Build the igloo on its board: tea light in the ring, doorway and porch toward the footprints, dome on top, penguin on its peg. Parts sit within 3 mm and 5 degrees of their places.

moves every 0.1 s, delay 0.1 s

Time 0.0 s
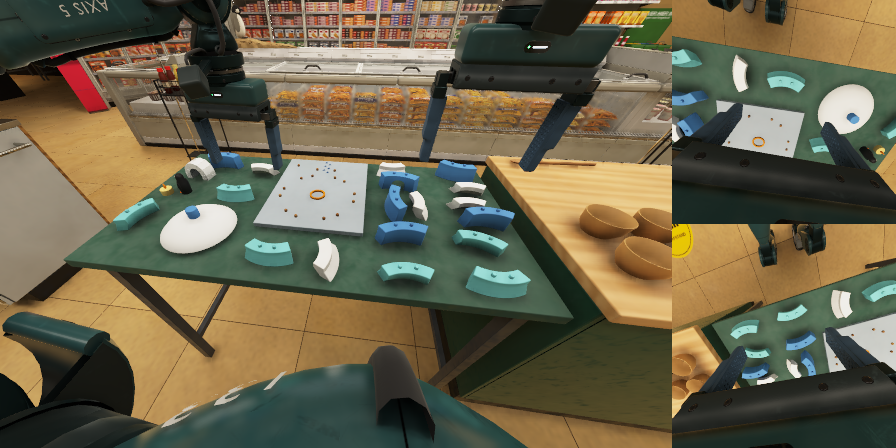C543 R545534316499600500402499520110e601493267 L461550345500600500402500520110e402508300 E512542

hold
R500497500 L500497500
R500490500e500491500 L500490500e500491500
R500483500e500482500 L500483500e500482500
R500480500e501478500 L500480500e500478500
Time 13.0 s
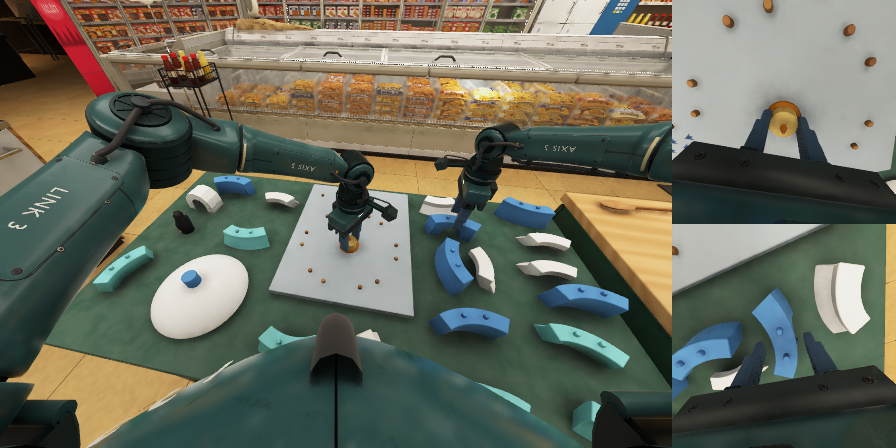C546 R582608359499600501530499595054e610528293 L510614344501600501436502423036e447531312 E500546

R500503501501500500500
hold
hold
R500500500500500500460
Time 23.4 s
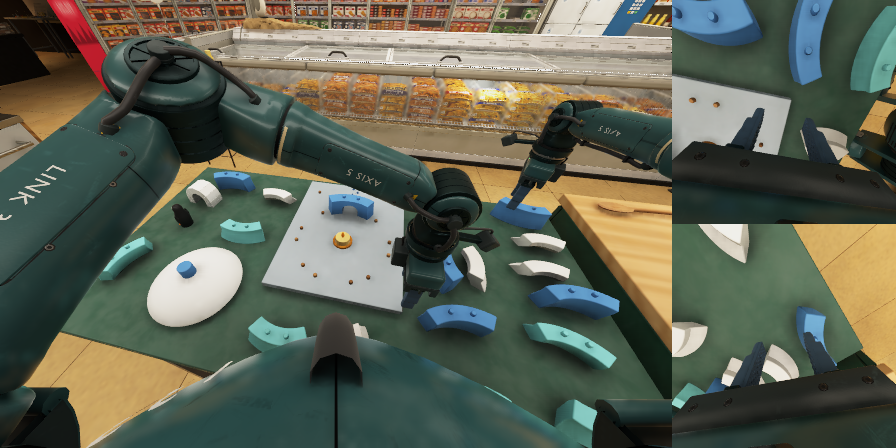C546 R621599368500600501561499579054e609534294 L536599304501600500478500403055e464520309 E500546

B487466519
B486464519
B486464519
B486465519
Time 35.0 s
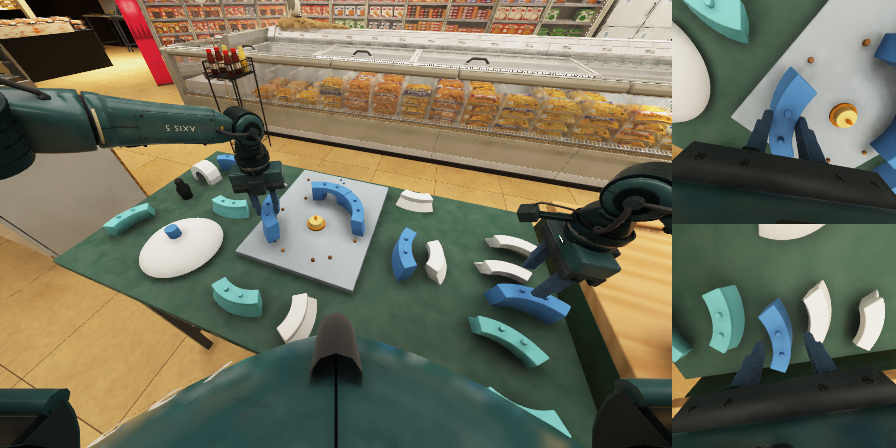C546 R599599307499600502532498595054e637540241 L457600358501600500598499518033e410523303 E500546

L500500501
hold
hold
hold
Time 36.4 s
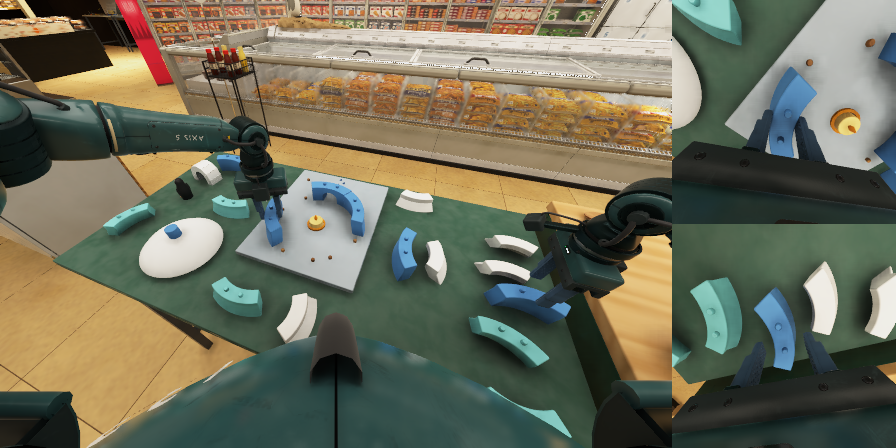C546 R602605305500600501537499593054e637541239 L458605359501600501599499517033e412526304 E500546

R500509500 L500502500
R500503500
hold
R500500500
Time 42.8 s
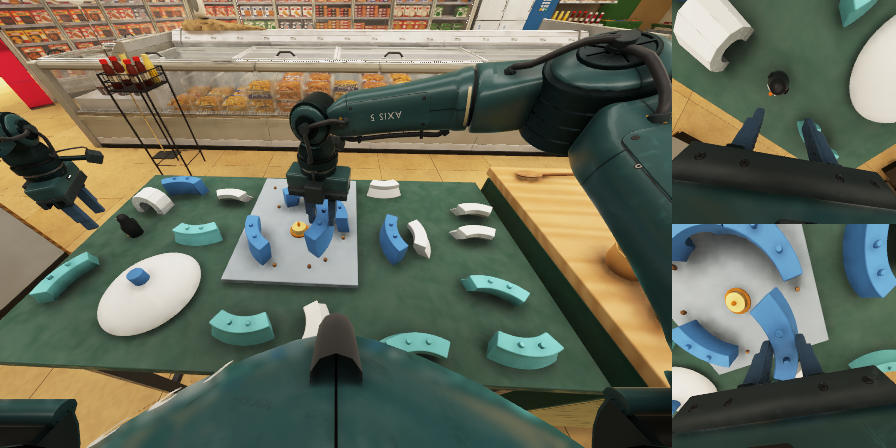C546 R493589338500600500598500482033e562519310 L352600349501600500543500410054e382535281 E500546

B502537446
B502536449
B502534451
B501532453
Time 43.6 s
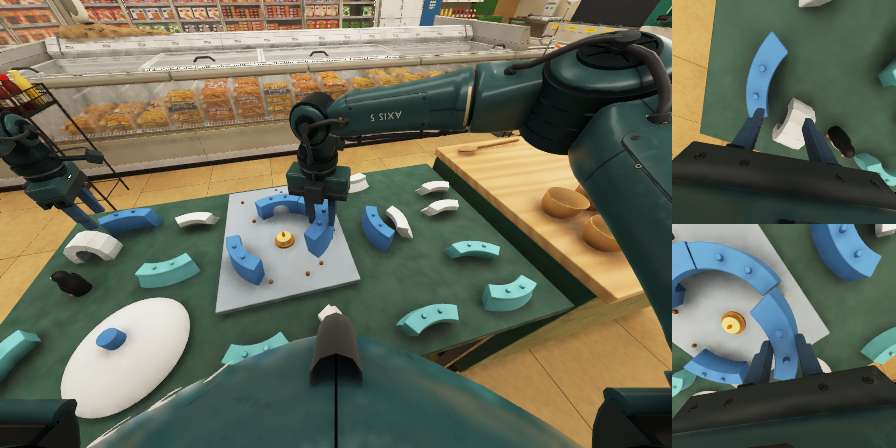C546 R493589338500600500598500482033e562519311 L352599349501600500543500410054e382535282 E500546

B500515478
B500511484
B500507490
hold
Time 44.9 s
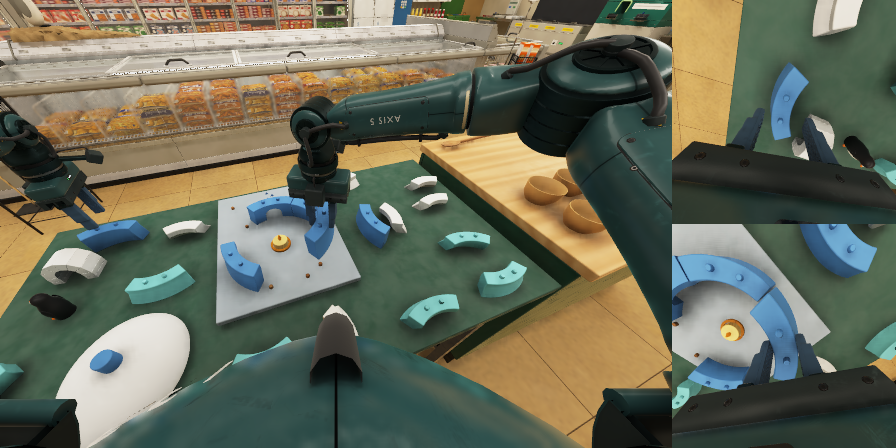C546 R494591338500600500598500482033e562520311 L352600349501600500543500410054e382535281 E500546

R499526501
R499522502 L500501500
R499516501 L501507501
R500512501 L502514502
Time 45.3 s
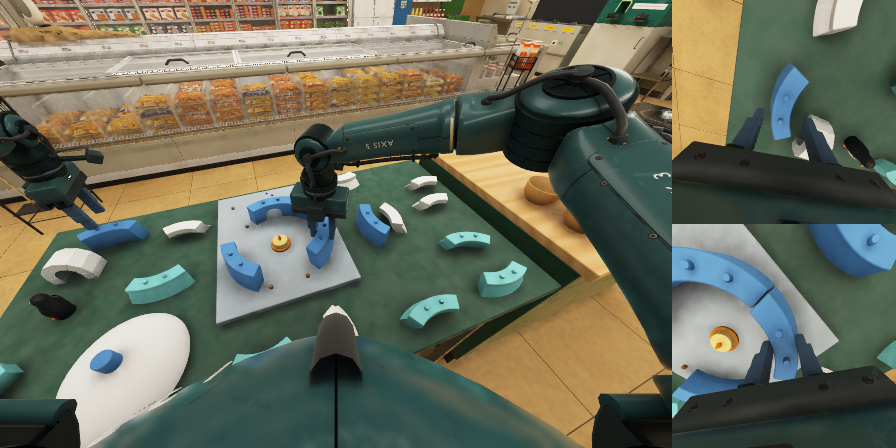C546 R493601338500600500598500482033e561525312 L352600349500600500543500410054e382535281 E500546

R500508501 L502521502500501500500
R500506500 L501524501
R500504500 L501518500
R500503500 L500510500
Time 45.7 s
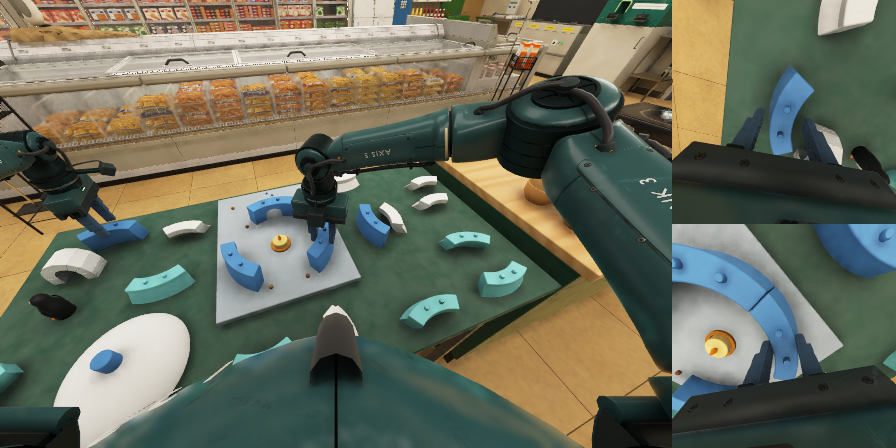C546 R493605338500600500598500482033e560527312 L352609350500600500542500409054e383539283 E500546

hold
hold
hold
L500500500500500500460
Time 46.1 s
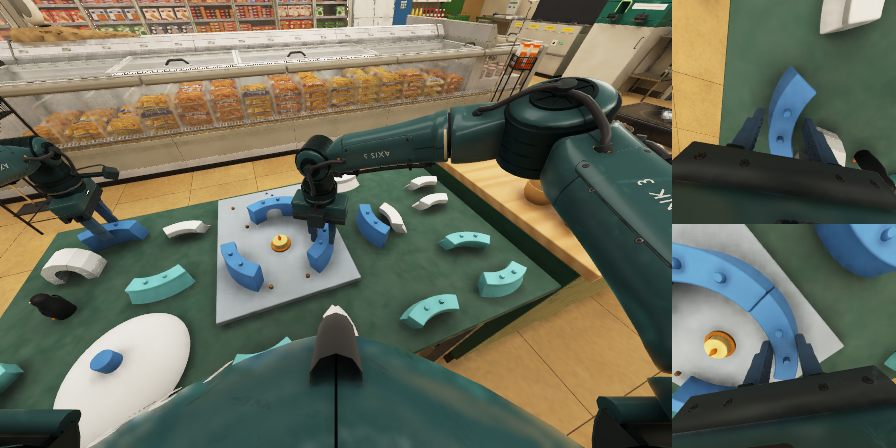C546 R493605339500600500598500482033e560528312 L352610350500600500542500409054e384540283 E500546

L500500500500500500460
L500500500500500500460
L500500500500500500460
hold
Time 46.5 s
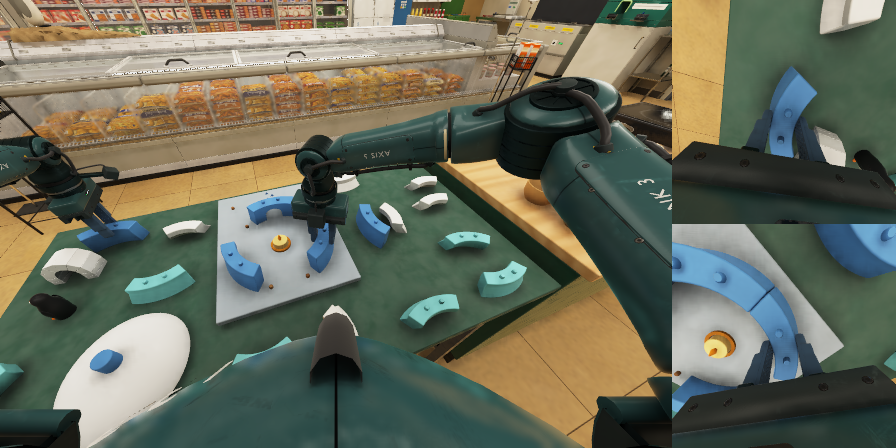C546 R493605339500600500598500482033e560528312 L352610350500600500542500409033e384540283 E500546

hold
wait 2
R500501500500500500516
hold
R500501500
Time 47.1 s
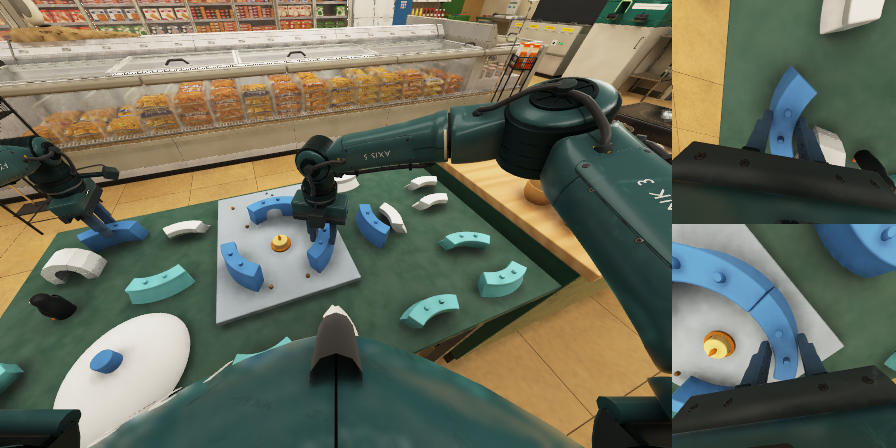C546 R493605338500600500598500482042e560528312 L352610350500600500542500409033e384540283 E500546

hold
R500498500 L500498500
R500495500 L500495500
R503488502500498500500 L500486500
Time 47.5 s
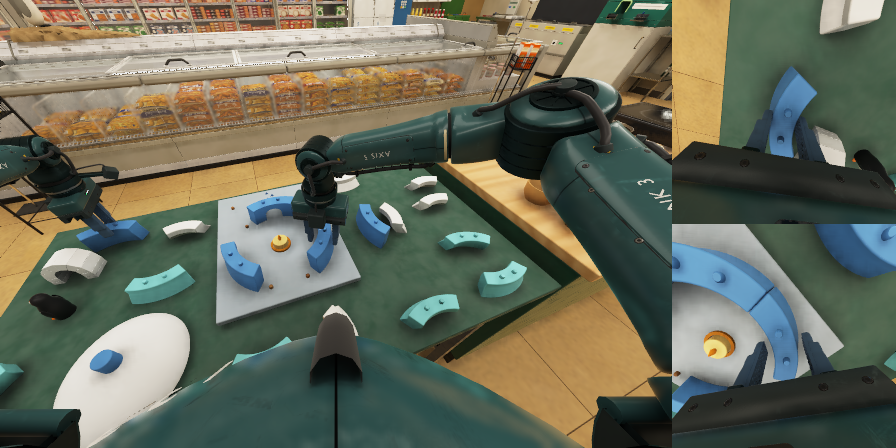C546 R493605338500600500598500482049e560528312 L352610350500600500542500409033e384540283 E500546

R507480504500496500500 L500473500
R516478511500491500500 L502462500500499500500
R529485519500483500500 L508458500500498500500
R539494526500477500505 L519465500500494500500
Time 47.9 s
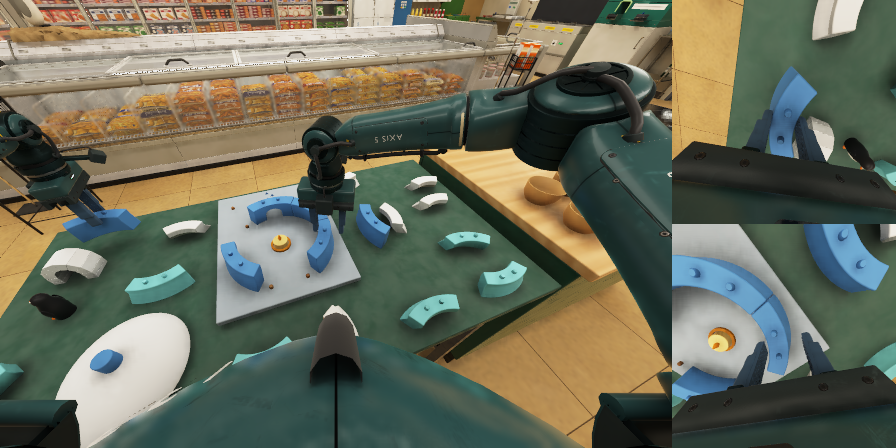C546 R498597342500600500600500492049e564525312 L353598350501600500543500410033e383536282 E500546

R544501529500474500500 L533477500500489500500
R544505529500474500500 L544488499499485500500
R542507527500476500500 L551495499499483500500e497489491
R534506522500480500500 L554498499500482499500
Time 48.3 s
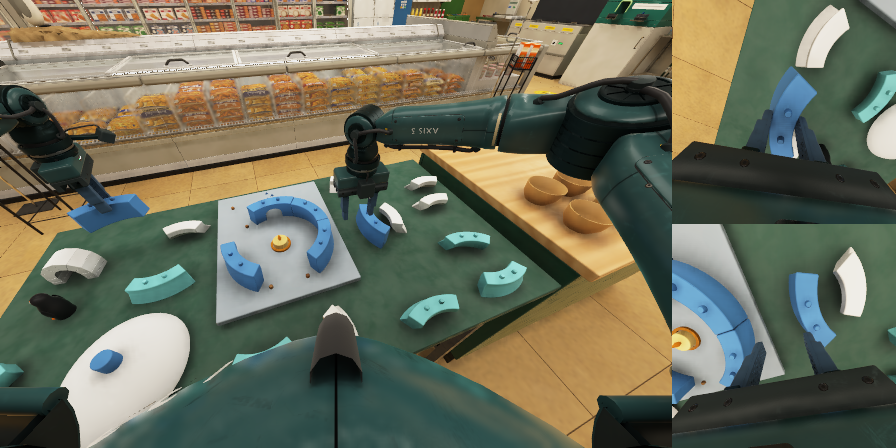C546 R517598354500600500596500529054e575527311 L368589350500600500558500418033e380530276 E500546

R522504514500487500500 L555498499500482499500
R511501507500493500500 L554498499500481499500
L554498500500481499500
L555498499500482500500
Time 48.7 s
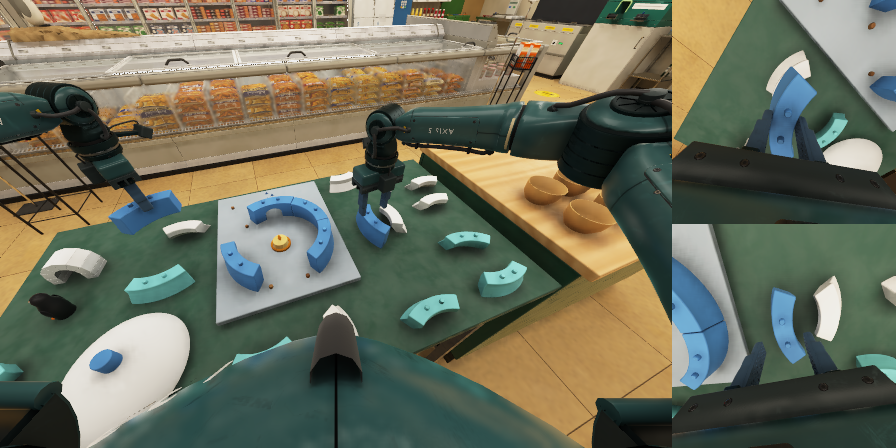C546 R525599359499600500589501545054e580530310 L392588350500600500578500437033e380526276 E500546

L555498499500482500500
L554498500500481499500e513491515
L554498499500481499500e516489517
L552499499500483500500
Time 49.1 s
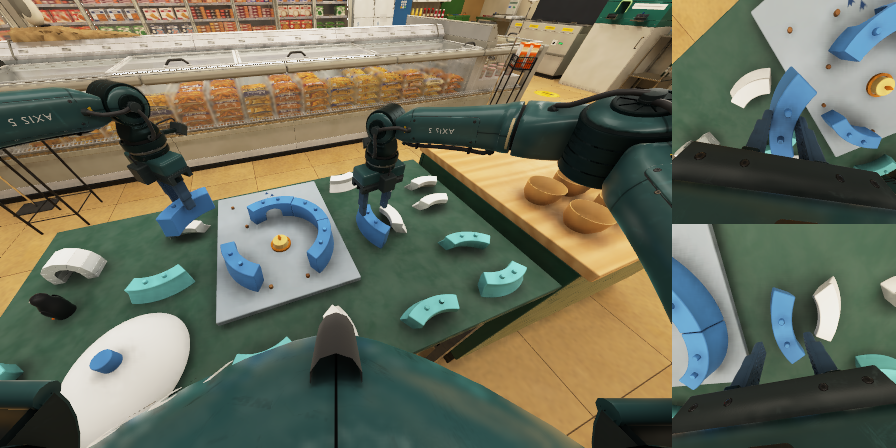C546 R525599359499600500589501545054e580530310 L415587350500600501592500461033e384523281 E500546

L548501499500484500500
R500500500 L537504500500487500500
L523504500500492500500
L511503500500496499500
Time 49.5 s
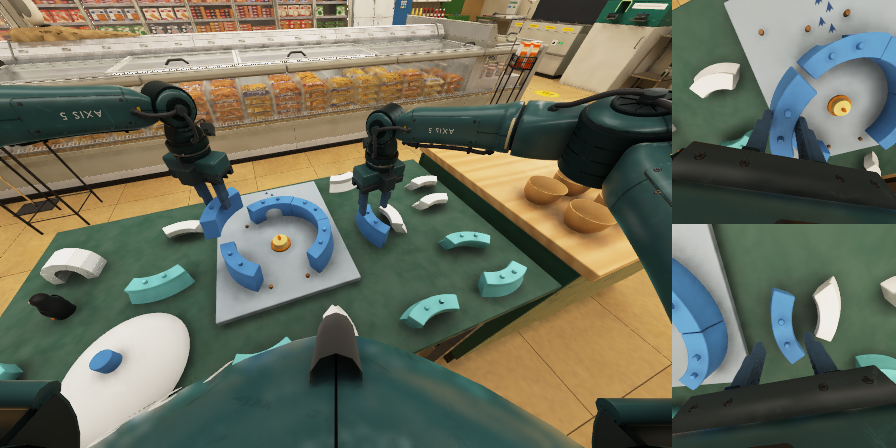C546 R525599359499600500589501545054e580530310 L434588350500600501598501481033e391520288 E500546

hold
L501500500
hold
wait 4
L499503500
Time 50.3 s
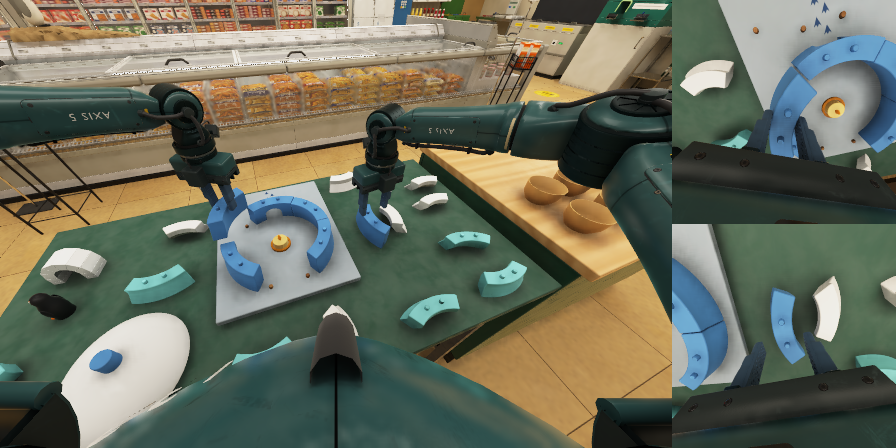C546 R525599359499600500589501545054e580530310 L436588350501600501599500483033e392521290 E500546

L499507501500500501500
L499517501
L500524501
L501526500
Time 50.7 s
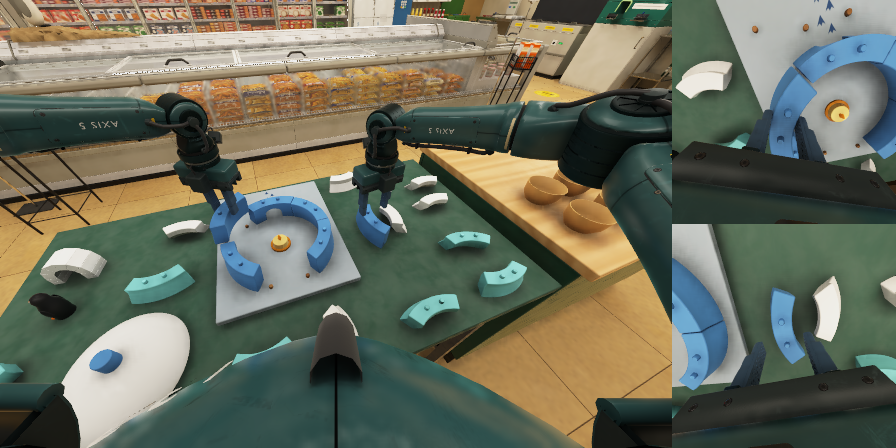C546 R525599359499600500589501545054e580530310 L435594350500600501599500483033e393522290 E500546

R500501500 L502522500501500500500
R500507500 L503517499
R500514500 L502512499
R500520500 L501509500
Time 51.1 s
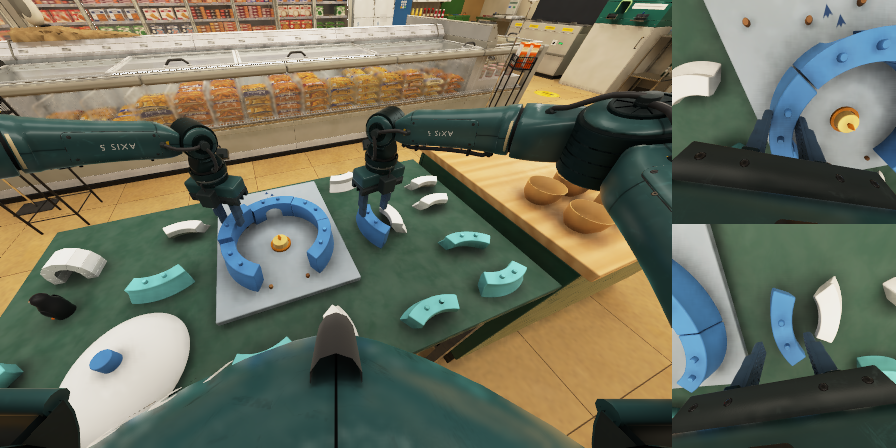C546 R525601359499600500589501545054e580530310 L436603350500600501599501483033e393526292 E500546

R500522500 L500507500
R500518500 L500505500
R500509500501500500500 L500503500
R500503500
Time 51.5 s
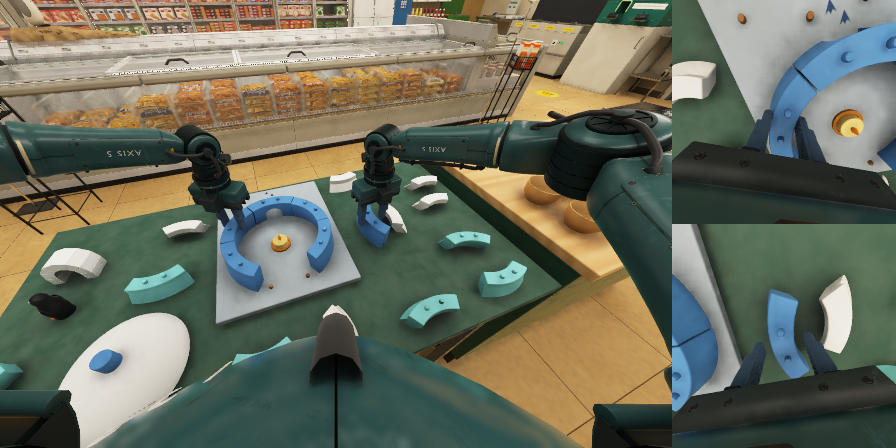C546 R525609360499600500589500545054e579535311 L436605350500600501599501483033e394528293 E500546

hold
hold
R500500500500500500460
R500500500500500500460
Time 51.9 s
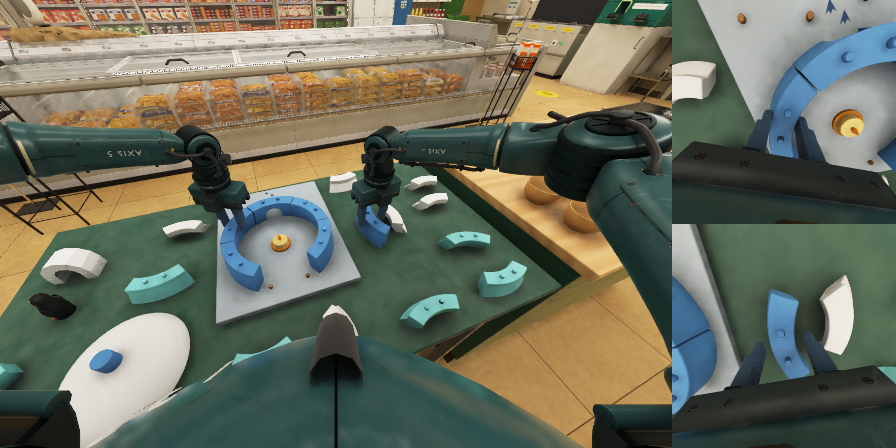C546 R525609360499600501589500545053e579535311 L436605350500600501599501483033e394528293 E500546

R500500500500500500460
R500500500500500500460
hold
hold
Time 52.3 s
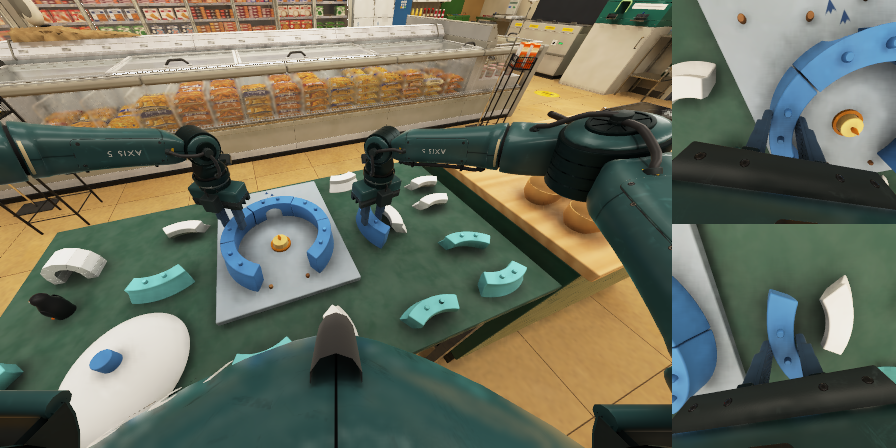C546 R525609360499600501589500545033e579535311 L436605350500600501599501483033e394528293 E500546

hold
hold
L500501500500500500516
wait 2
L500500500
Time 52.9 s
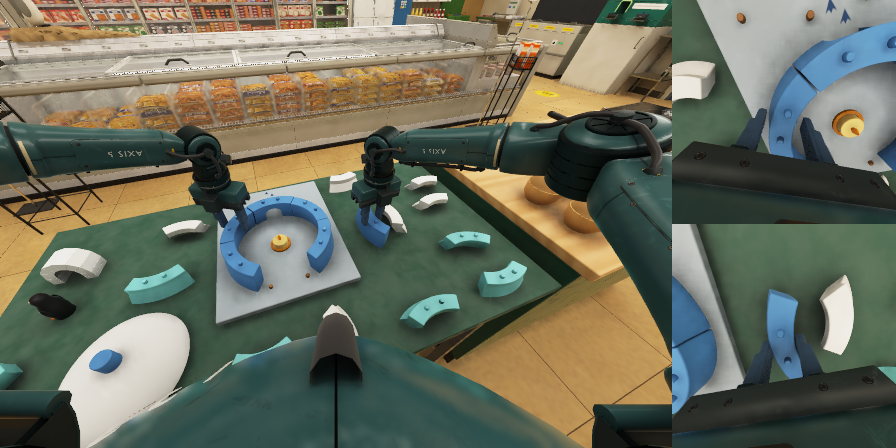C546 R525609360499600501589500545033e579535311 L436606350500600501599501483049e394528293 E500546

R500499500 L500498500e501495500
R500496500 L500495500
R500487500 L498489499
R500475501 L493481498500499500500
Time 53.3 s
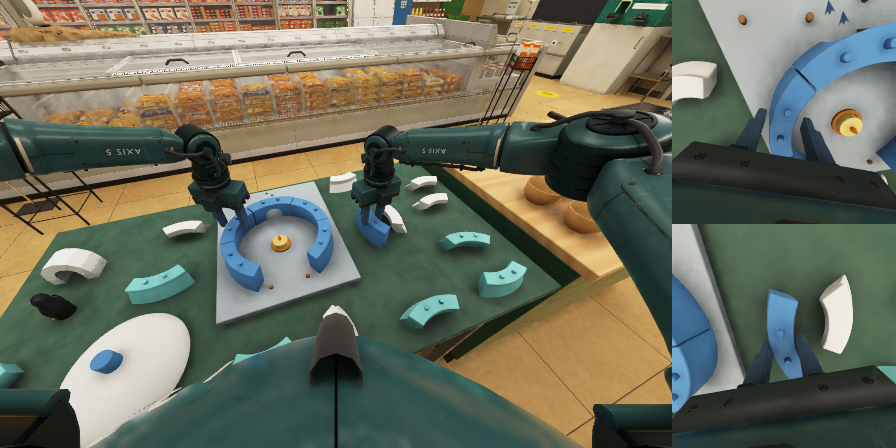C546 R525609359499600501589500545033e579535310 L436604350500600501599501483049e394527293 E500546

R498465499500499500500 L483478496500498500500
R495458496500496499500 L469483491500496500500
R488462490500490499500e497478497 L457491488500494500540
R478472481499483500500e494482498 L451498487500494500540
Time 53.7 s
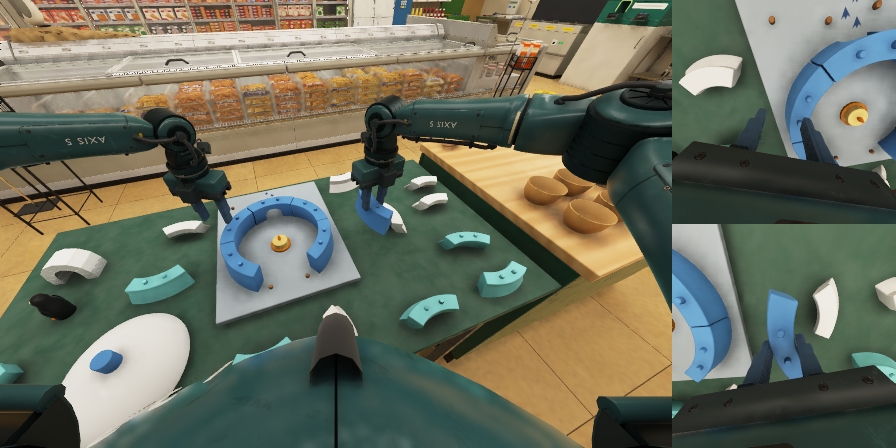C546 R524593358500600501587500549033e580528309 L426597347500600501599501487049e389524287 E500546

R470481474499476500500 L449501486500493500540
R465487469500471500500 L448502486500493500540
R462492466500468500500 L447502486500493500540
R462495466500467500500 L447503486499493500500
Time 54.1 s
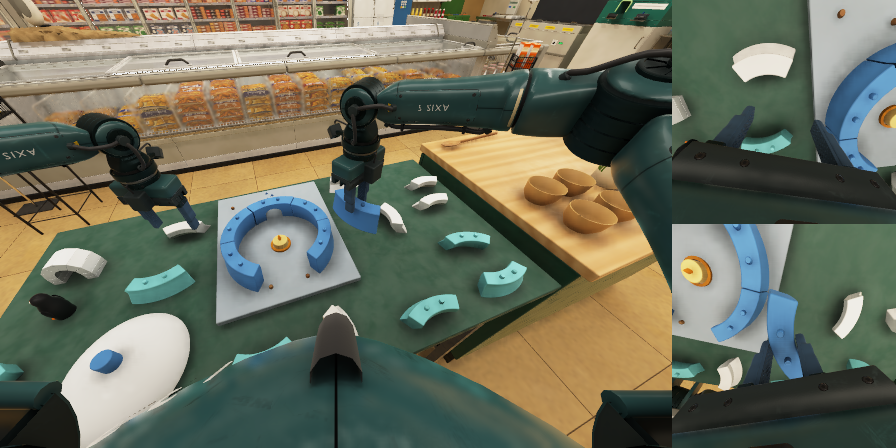C546 R510586346500600501563499578033e576522309 L404597341500600502600500497084e378527274 E500546

R461498466499467500500 L448503487499493500500e488506476
R461499466499468500500 L448502487500493501500
R461501465500468500500 L448502487500493501500
R462502465500468501500 L448503486500493500500
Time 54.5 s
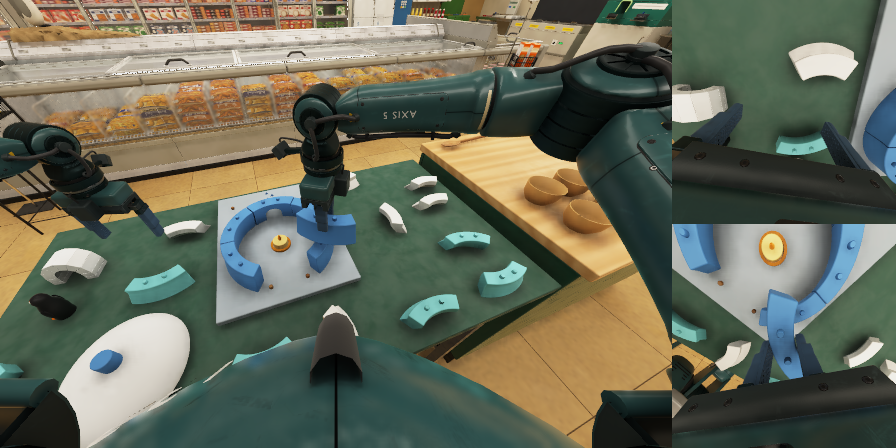C546 R494585332500600500519500598033e567521311 L381598335500600501600500508110e372530262 E500546

R464505467499469500500 L448503486500493500500
R467507471500472500500 L448503486500493500500
R474506477500478500500 L450503487500494501500
R484505485500487501500 L454505488500494501500
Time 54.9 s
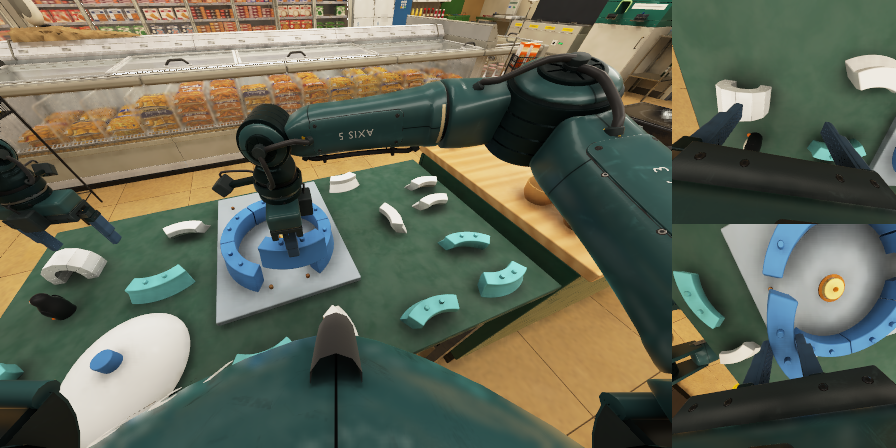C546 R479587318500600501475499597033e555523311 L359599329500600501598500518110e370534255 E500546

R492503493500494501500 L464505491500495500500
L477504494500497500500
L489502498
L496501499500499501500
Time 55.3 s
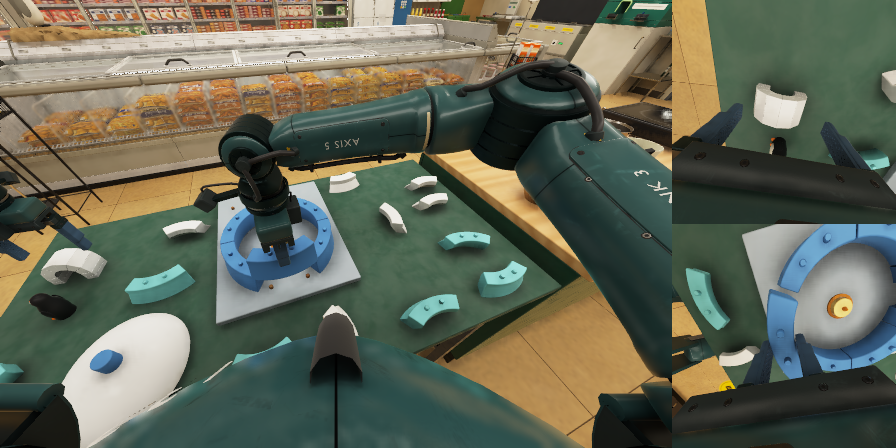C546 R476588315499600501466499594033e551524311 L346601325500600501597499524110e370535254 E500546

hold
hold
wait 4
L500500501
hold
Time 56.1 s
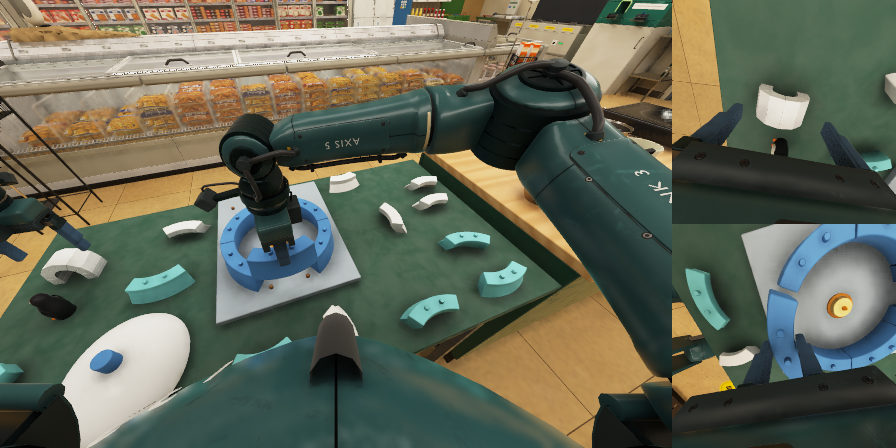C546 R476588315499600501466499594033e551524311 L345601325500600501597500525110e370536255 E500546

hold
hold
R499503500
R499508501499500500500
R499517501
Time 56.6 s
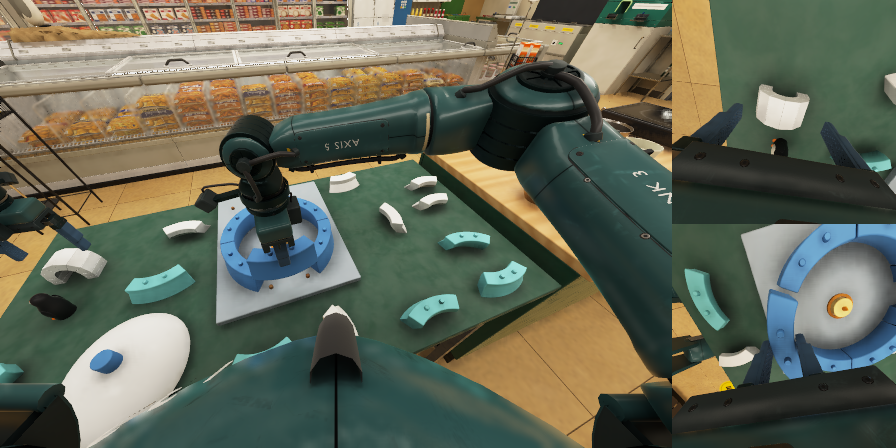C546 R476589315499600500466499594033e551524311 L345601325500600501597500525110e370535255 E500546

R499524501 L500502500
R499526501 L500507500
R499523503 L499514501
R499517503 L499524501
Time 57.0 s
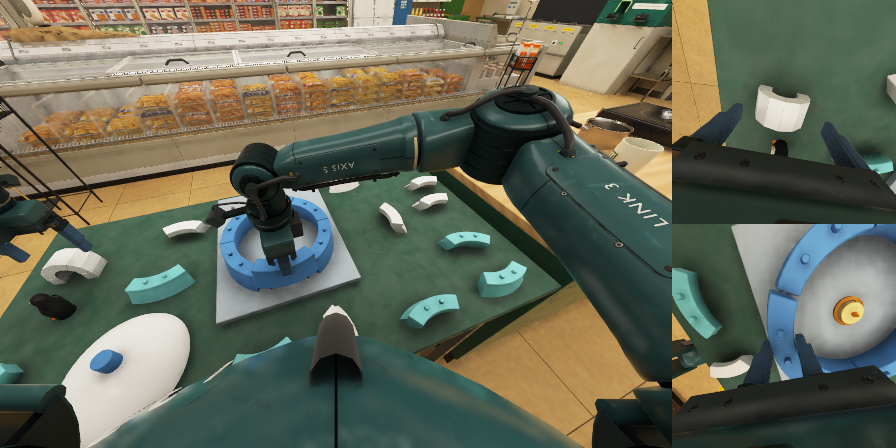C546 R475599316499600500467500594033e549529312 L345603325500600501597500525110e370536255 E500546

R499512502 L500531500
R500509501e497502500 L499530500
R500507500e498501500 L500525500
R500504500e499501500 L500517500500500500500
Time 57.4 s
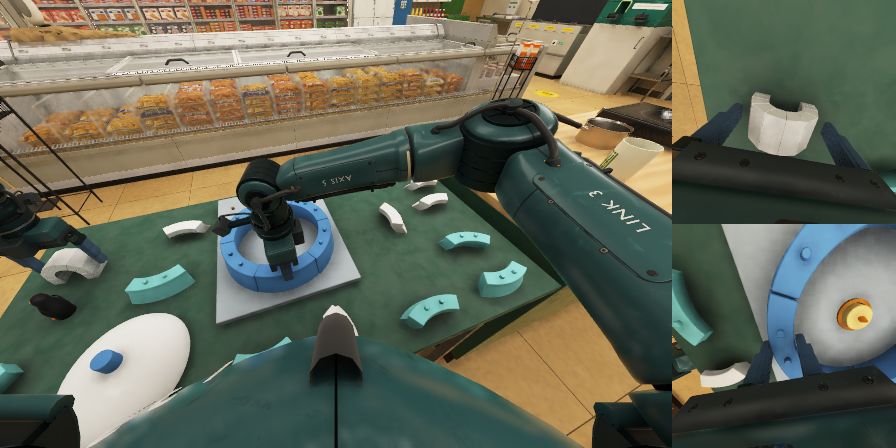C546 R475605317500600500467500594033e548532312 L345616326500600501597500525110e370538258 E500546

R500503500e499501500 L500509500
L500503500
hold
hold
L500500500500500500460
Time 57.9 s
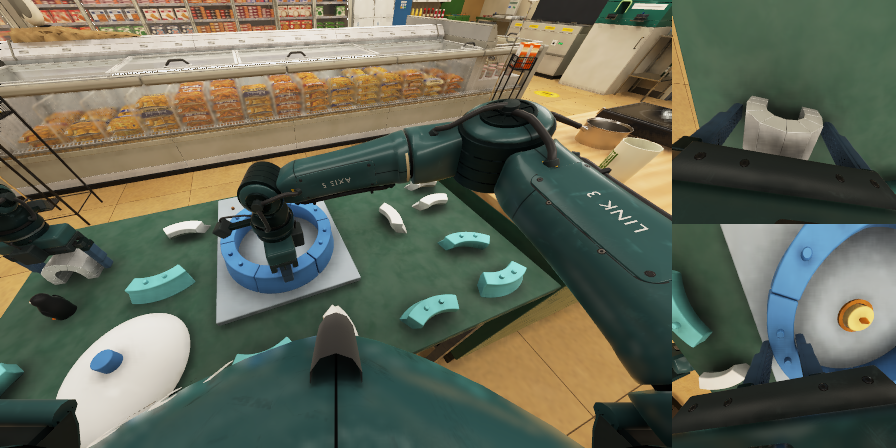C546 R475605317499600500467500594033e548533312 L345619326500600501597500525110e371539260 E500546

L500500500500500500460
L500500500500500500460
L500500500500500500460
L500500500500500499460
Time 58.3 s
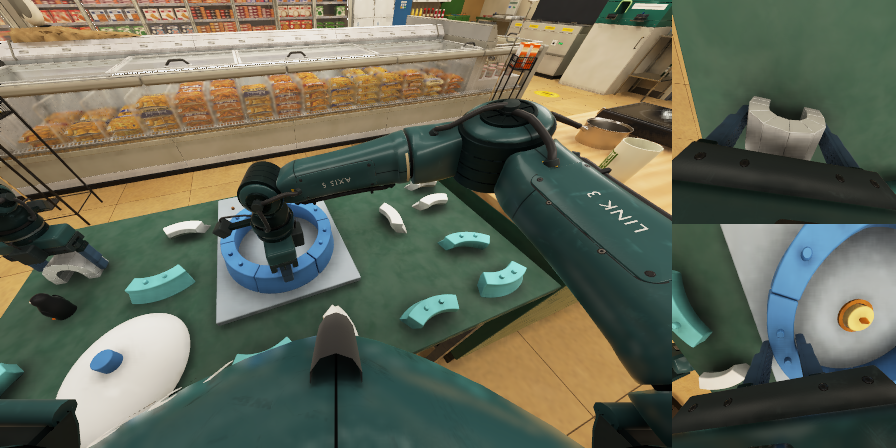C546 R475605317499600500467500594033e548533312 L345619325500600501597500525090e371539260 E500546

L500500500500500499490
L500500500500500500490
L500501500500500500490
hold
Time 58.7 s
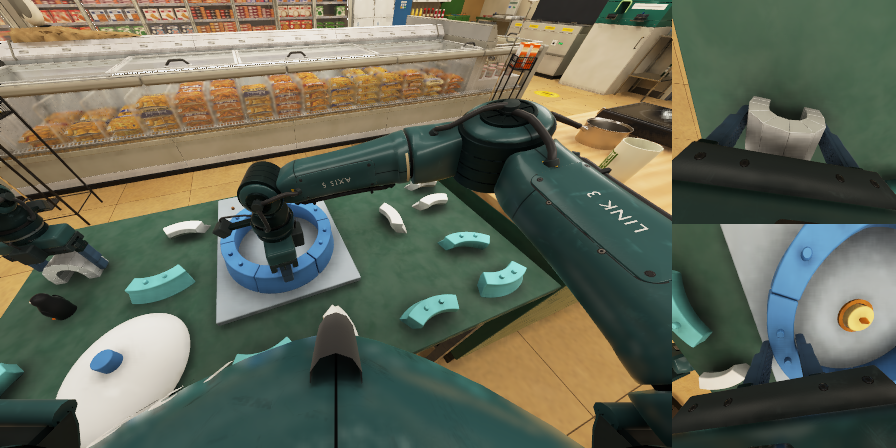C546 R475605317499600500467500594033e548533312 L345619325500600501597500525090e371539260 E500546

hold
hold
hold
R500500500
hold
hold
hold
R500500500500500500516
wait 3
R500499500 L500499500
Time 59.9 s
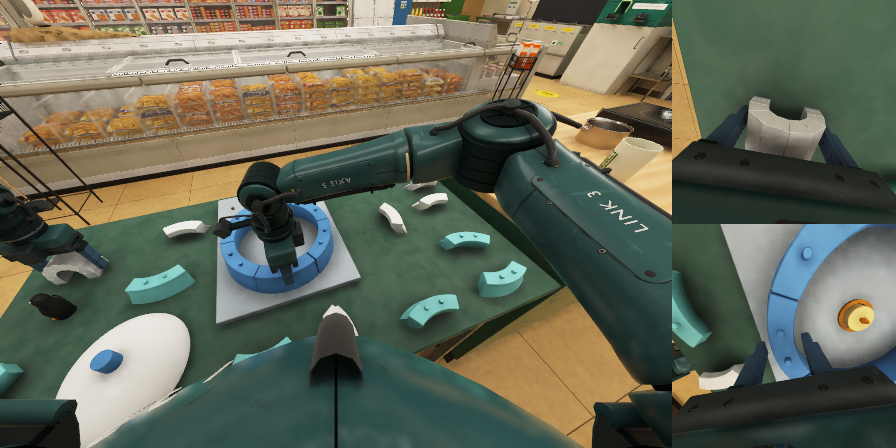C546 R475605317499600500467500594049e548533312 L345619325500600501597500525090e371539260 E500546

R500497500 L499496501
R502491500 L500488501
R507482500 L500475501
R517478500 L502463501
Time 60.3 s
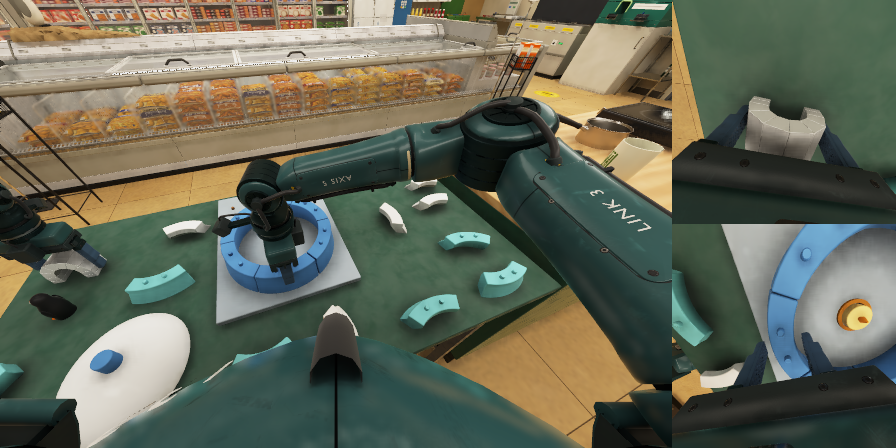C546 R475604317499600500467500594049e549532312 L345617326500600501597499525090e371539259 E500546

R532483500 L507458504
R546491501500500500505 L516463508
R553498501 L529476516499500501500
R556501500499499499500 L539488522499499501500
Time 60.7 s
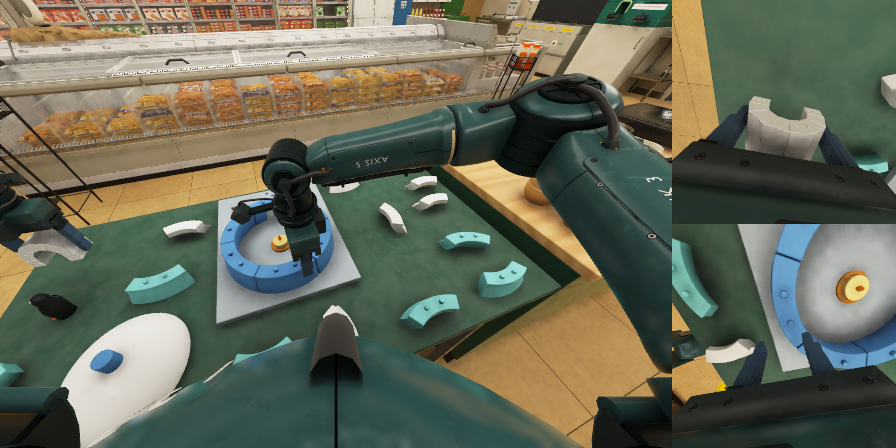C546 R488596317499600500467499594054e562527312 L348601327500600501597499525090e370536256 E500546

R557503500 L545494525
R557503500 L548497525500499499500e509490522
R556503500e552498480 L549498526500498499500e511490524
R556502500e550498476 L549497526
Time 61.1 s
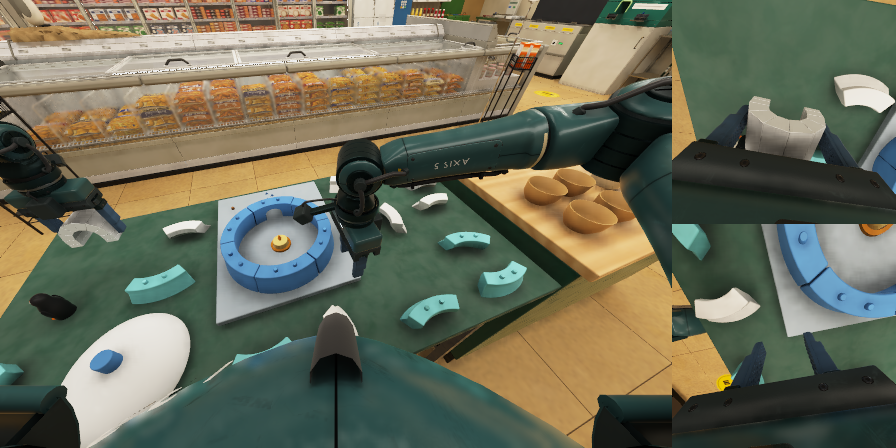C546 R512597317499600500466500594054e586526308 L366598338500600500597500526090e373532264 E500546

R556502501e550502472 L548498526500499500500
R556503500e546504469 L548498526500499500500
R557503500e544504465 L549498526500498500500
R556502501 L548497526
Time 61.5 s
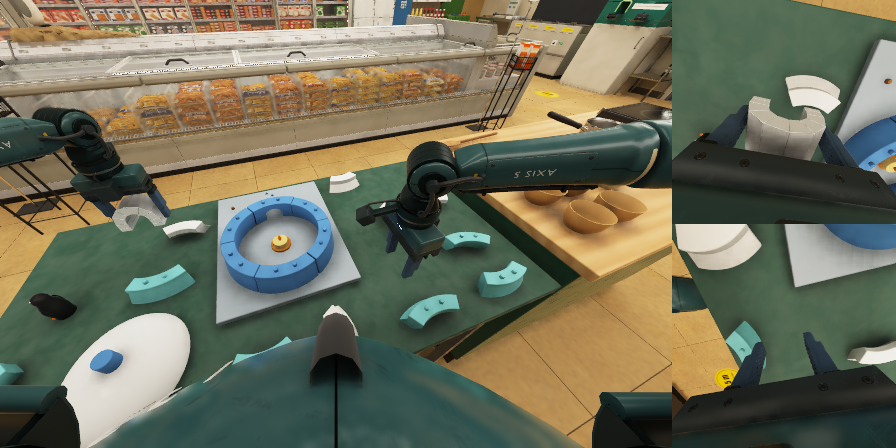C546 R536598317499600500466500594054e607527296 L387597349500600500596500528090e379529276 E500546

R556502500500499499500 L548497527501499500500
R556502500 L548498527501499500500
R556502500 L548497526500498500500
R556502501 L548497526
